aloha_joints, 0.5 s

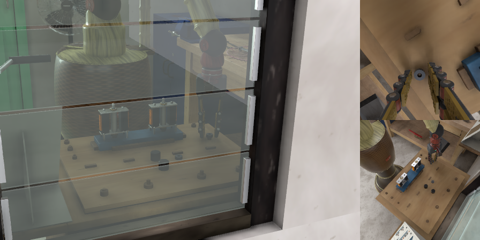R joints -18 19 45 85 0 30 -129, 550 172 46, 0 0 -100, -55 -83 -1, 31. Torso joints 257. Base. Camera 1772 -566 596, -83 43 -34, 45 89 2
[-0.315, 0.337, 0.782, 1.484, 0.008, 0.530, -2.246, 0.23, 0.257, 0.000, 0.000, 0.000]

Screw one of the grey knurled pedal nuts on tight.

[-0.315, 0.337, 0.782, 1.484, 0.008, 0.531, -2.246, 0.00, 0.257, 0.000, 0.000, 0.000]
